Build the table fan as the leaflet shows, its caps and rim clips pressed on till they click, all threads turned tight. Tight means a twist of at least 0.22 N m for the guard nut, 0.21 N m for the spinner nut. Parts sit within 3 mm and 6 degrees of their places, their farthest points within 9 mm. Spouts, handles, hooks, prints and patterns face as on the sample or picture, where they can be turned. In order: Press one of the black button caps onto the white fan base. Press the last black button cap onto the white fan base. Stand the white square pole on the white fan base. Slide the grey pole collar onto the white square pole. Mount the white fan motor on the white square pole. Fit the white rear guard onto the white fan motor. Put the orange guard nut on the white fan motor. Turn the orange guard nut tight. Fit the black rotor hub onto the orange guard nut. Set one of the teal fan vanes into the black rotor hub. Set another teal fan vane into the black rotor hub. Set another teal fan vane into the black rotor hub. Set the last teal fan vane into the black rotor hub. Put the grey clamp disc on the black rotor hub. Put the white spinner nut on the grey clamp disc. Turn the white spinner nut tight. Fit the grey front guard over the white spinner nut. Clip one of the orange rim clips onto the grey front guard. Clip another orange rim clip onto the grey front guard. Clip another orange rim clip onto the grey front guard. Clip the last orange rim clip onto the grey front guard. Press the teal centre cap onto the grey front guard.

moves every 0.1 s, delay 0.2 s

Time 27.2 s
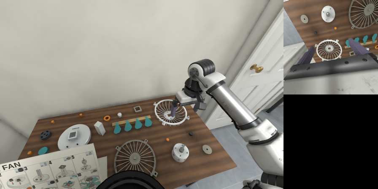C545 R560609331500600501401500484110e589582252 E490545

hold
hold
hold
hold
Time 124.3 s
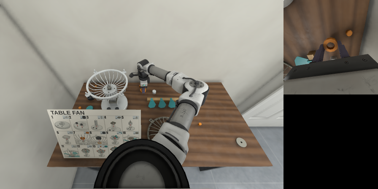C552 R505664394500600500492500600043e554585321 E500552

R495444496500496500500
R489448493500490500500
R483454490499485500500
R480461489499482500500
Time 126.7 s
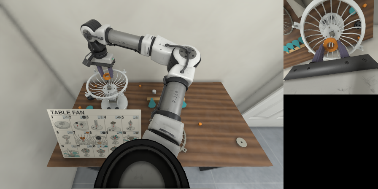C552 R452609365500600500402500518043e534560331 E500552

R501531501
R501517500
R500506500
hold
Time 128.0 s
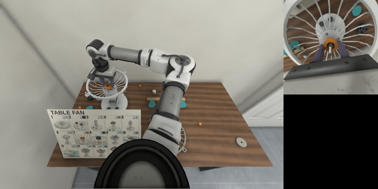C552 R452627365499600500402499518043e535567331 E500552

R500505500
R500500500
hold
hold
hold
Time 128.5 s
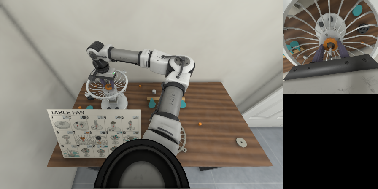C552 R452628365500600500402500518043e536568331 E500552

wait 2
R500500500500523501500
R500500500500545501500
R500500500499557500500
R499500500499558500500
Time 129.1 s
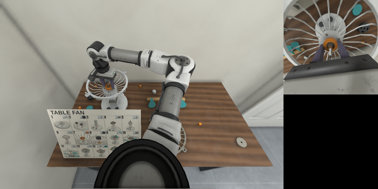C552 R452628365499600500411499546043e536567331 E500552

R499501500500558501500
R500501500500558501500
R500501501500558501500
R499501501500559500500e499497500
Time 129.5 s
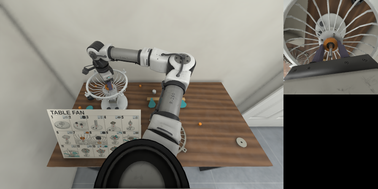C552 R452628365499600500463500593043e535565331 E500552

R499501501500559500500
R500501500500558500500
R501501500500558500500
R500501500500559499500
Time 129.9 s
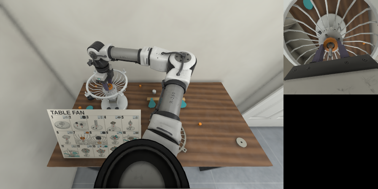C552 R452628365499600499543501590043e535563331 E500552

R500501501499559499500
R500501501499558500500
R500501500500558500500e499495499
R500501500500558500500
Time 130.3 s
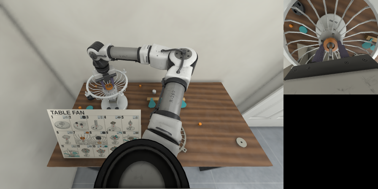C552 R452628365499600499598501520042e535559330 E500552

R500501500500558500500
R500501500500559500500
R500501500500559500500
R500501500500558501500
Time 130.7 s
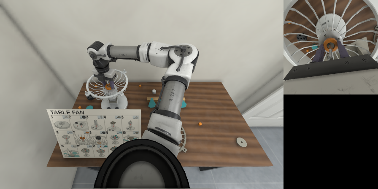C552 R452628365499600500581500442042e534555330 E500552

R500501501500558501500
R499501501500555501500e498493499
R499501501500536500500
hold
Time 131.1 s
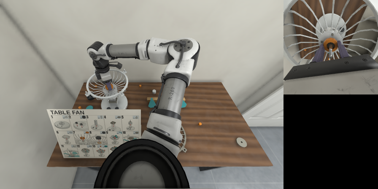C552 R452628365499600500514500401042e533551329 E500552

R500501501500502501500
hold
R500501501500500501513
hold
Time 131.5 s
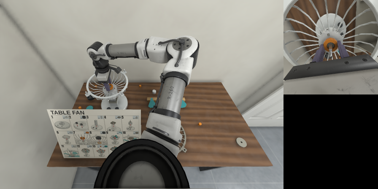C552 R452628365499600499501499400042e533551329 E500552

hold
R499501500
hold
hold
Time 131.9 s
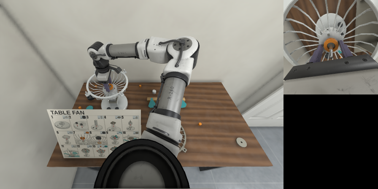C552 R452629365499600499501499400055e533551329 E500552

R499500499501496500500
R499500499501477500500
R500500499500457500500
R501500500500445500500
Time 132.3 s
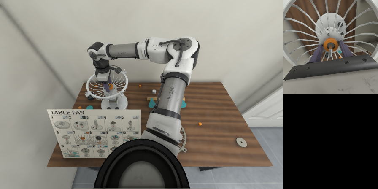C552 R451628364499600500513500401055e533552329 E500552

R500500501500443500500
R500500500501442500500
R500500500501442500500
R500500500500442500500
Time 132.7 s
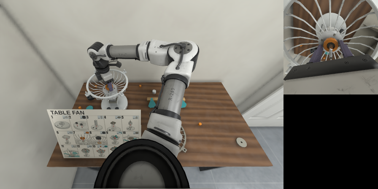C552 R451628364499600499573500432055e534556330 E500552

R500500500500442500500
R500500500500443500500
R500500500501443500500
R500500500501442500500
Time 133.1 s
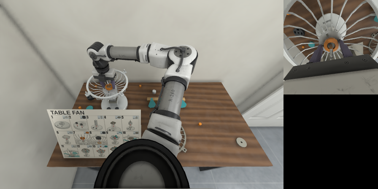C552 R452629364499600499599501517055e535560330 E500552

R500500500500442500500
R500500500500442500500
R500500500500443500500
R500500500500443500500
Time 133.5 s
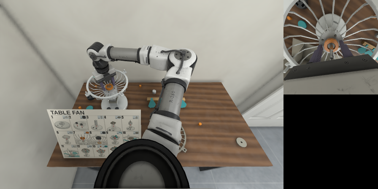C552 R451628364500600500564501577055e535563331 E500552

R500500500500442500500
R500501500500442500500
R500500500500442501500
R500500500500442501500
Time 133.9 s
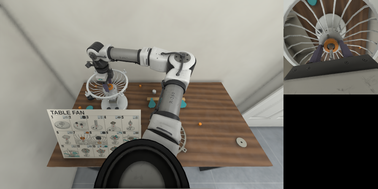C552 R451628364500600500488500599055e535565331 E500552

R500500500500442500500
R500500500501443500500
R500500500501443500500
R501500500500442500500
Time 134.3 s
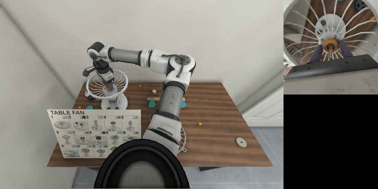C552 R451629364499600500419500559055e535567331 E500552

R500500500500442500500
R499500500500442500500
R499500500500443500500
R500500500500443500500
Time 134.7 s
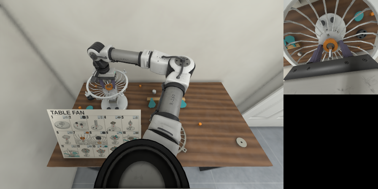C552 R452628364499600500402499482055e536569331 E500552

R501500500501446500500
R501500500501465500500
R500500500500486500500
hold
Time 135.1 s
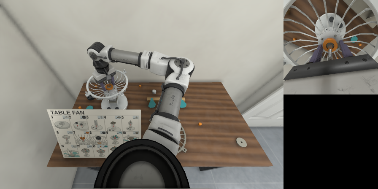C552 R452628364499600500442499419055e536570331 E500552

R500500500500500500460
R500500500500500500460
R500500500500500500460
hold
hold
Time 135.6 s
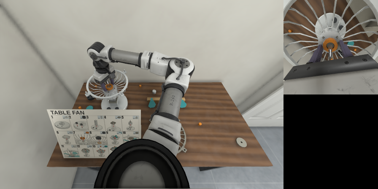C552 R451628364499600500446499416055e536570332 E500552

R500500500500500500460
R500500500500500500490
R500500500500500500490
R500500500500500500490
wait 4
R500500500500523500500
R500500500500545500500
R500501500500557500500
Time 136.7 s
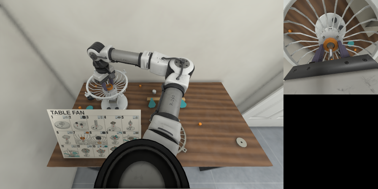C552 R451628364499600500438499422044e536570331 E500552

R500501500499557500500e500500500
R500501500499558500500
R499501500499558500500
R499501500500558500500
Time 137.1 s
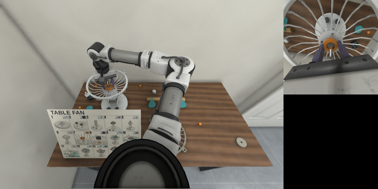C552 R452629365499600500400499491044e536569331 E500552

R499501499500557500500
R500501499500557501500
R500501500500558501500
R499501500499558501500e500500500
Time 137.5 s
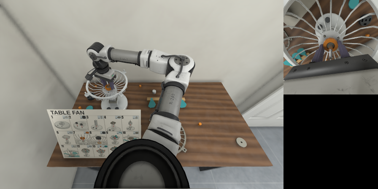C552 R452629364500600500418500558044e535566331 E500552

R499501500499558501500
R499501500500558501500
R500501500500558500500
R499501500500558500500
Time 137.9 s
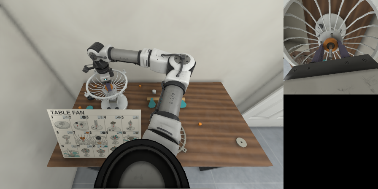C552 R452629364499600500486500599044e535565331 E500552

R499501501500558500500
R500501501500557500500
R500501501500557501500
R500501500500558501500e501497499
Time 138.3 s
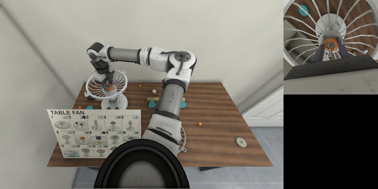C552 R451629364500600500563500578044e535562331 E500552

R500501500500558500500
R499501500499558500500
R499501500499558501500
R500501500500558501500
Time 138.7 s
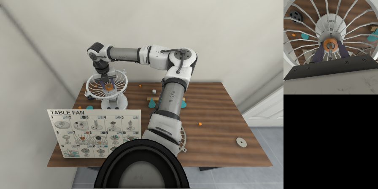C552 R452629364500600500600500508044e534559330 E500552

R500501500500558500500
R499501500500558500500
R499501501500558501500e499495499
R500501501500557501500
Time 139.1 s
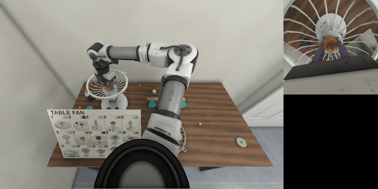C552 R452629364500600500567500426044e533555330 E500552

R500501501500554501500
R500501500500535500500
R499501500500515500500
hold
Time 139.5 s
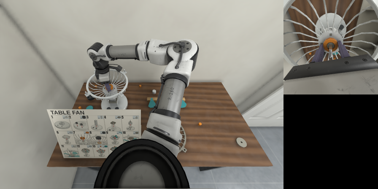C552 R452629364499600500507500400044e533552329 E500552

hold
R500500500500499501511
hold
hold
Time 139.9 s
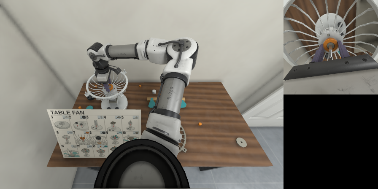C552 R451629364500600500501500400044e533552329 E500552

hold
R500500501500496500500
R500500501500477500500
R500500500500457500500
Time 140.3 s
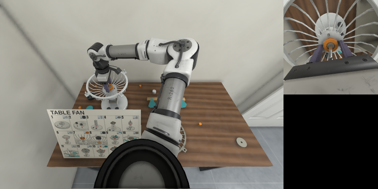C552 R451629364499600500503500400055e533552329 E500552

R500500500501445500500
R500500500501443500500
R500500500500442500500
R500500500500442500500
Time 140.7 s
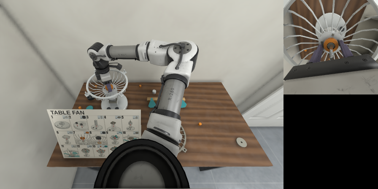C552 R451629364499600500558500419055e534556330 E500552

R500500500500442500500
R500500500501443500500
R500500500500443500500
R500500500500442500500
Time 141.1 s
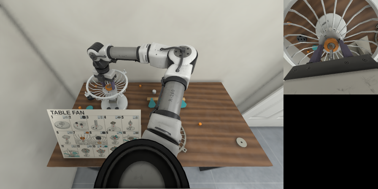C552 R451629364499600500600501496055e534560330 E500552

R500500500500442500500
R500500500500442501500
R500500500500442501500
R500500500500443500500
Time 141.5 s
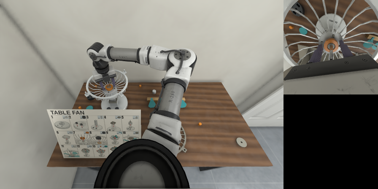C552 R451629364499600500571501570055e535563331 E500552

R500500500501443500500
R500500500501442500500
R501500500500442500500
R500500500500442500500
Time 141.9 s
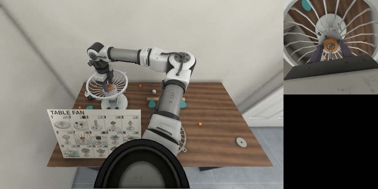C552 R451629364499600500498500600055e535565331 E500552

R499500500500443500500
R500500500500443500500
R500500500500442500500
R500500500500442500500
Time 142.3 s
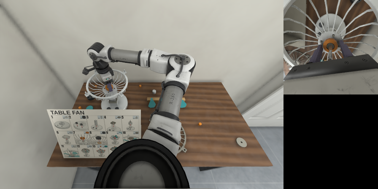C552 R451629364499600500426500567055e535567331 E500552

R500500500500442500500
R500500500500442500500
R500500500500443501500
R500500500500443501500
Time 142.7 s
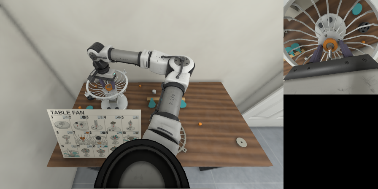C552 R451629364499600500400499502055e535569332 E500552

R500500500501442500500
R500500500501446500500
R500500500500465500500
R500500500500486500500
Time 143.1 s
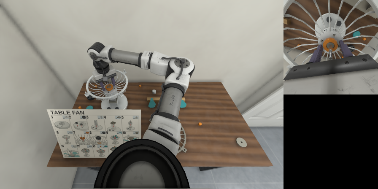C552 R451629364499600500430499429055e536570331 E500552

R500500500
R500500500500500500460
R500500500500500500460
R500500500500500500460
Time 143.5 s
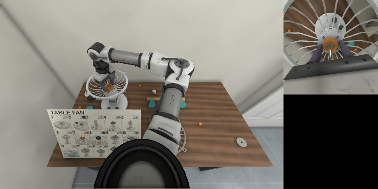C552 R451629364499600500446499416055e536571332 E500552

hold
R500500500500500500460
R500500500500500500490
R500500500500504500490
R500500500500523500490
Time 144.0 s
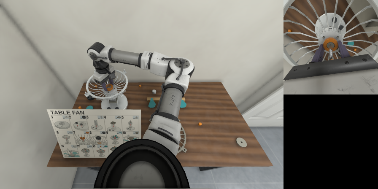C552 R451629364499600500446499416045e536571332 E500552

R500500500500544500500
R500500500499555500500
R500500500499557500500e500500500
R500500500499557500500
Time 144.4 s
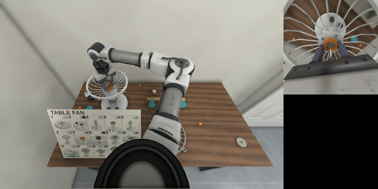C552 R451629365499600500412499452045e536569331 E500552

R500500499499558500500
R500500499499558500500
R499500499499558500500
R499500499499558500500
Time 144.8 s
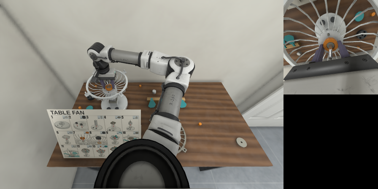C552 R452629365499600500405499531045e536568331 E500552

R499500500500558500500
R500500500500558500500e500500500
R499500500500557501500
R499500500500557501500
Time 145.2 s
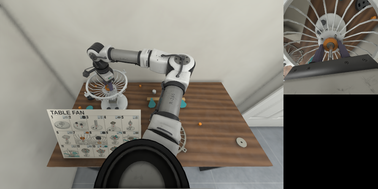C552 R452629364500600500448500586045e535566331 E500552

R499500500500558501500
R499500500500558500500
R500500500500558501500
R500500500499558501500
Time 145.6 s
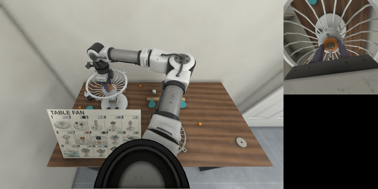C552 R451629364500600500536500593045e535565331 E500552

R500500501499558501500
R499500500499558500500
R499500500500558500500
R499500500500558500500
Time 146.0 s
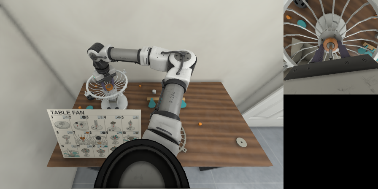C552 R452629364500600500588501547045e535561331 E500552

R500500500500557501500e500496499
R500500500500557501500
R500500500500558501500
R499500500500558501500
